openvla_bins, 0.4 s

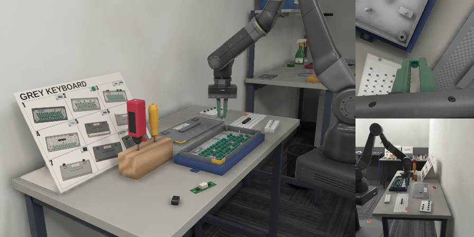R 178 -15 1344, 2 96 29, -100 0 8, 12. Base. Camera 448, -2 -96 -28

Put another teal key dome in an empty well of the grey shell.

128 156 61 128 128 128 22 128 128 128
